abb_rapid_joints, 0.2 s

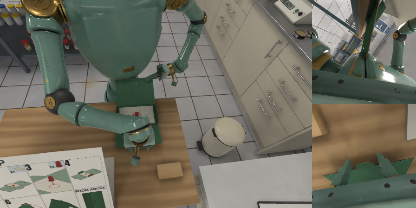R joints 60 14 -62 78 91 -119 109, 511 -74 43, 0 0 -100, -27 -96 0, 60. L joints -23 51 -32 120 140 -48 4, 174 92 52, 6 -99 -13, 35 -10 93, 1. Torso joints 335. Base. Camera 713 -142 727, -47 27 -84, 39 92 8
T_ROB_R: MoveAbsJ [59.6,13.5,-62.2,77.6,90.9,-118.9,108.6], vmax, fine, tool0;
T_ROB_R: g_MoveTo 59.9;
T_ROB_L: MoveAbsJ [-22.8,51.2,-31.7,119.5,140.3,-47.7,3.9], vmax, fine, tool0;
T_ROB_L: g_MoveTo 1.1;
Set_torso [334.6];
Set_base [0.0,0.0,0.0];

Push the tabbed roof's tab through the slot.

T_ROB_R: MoveAbsJ [60.8,14.5,-62.7,81.1,94.8,-121.9,112.8], vmax, fine, tool0;
T_ROB_L: MoveAbsJ [-17.5,56.5,-35.9,124.6,136.8,-41.3,17.2], vmax, fine, tool0;
T_ROB_L: g_MoveTo 0.0;
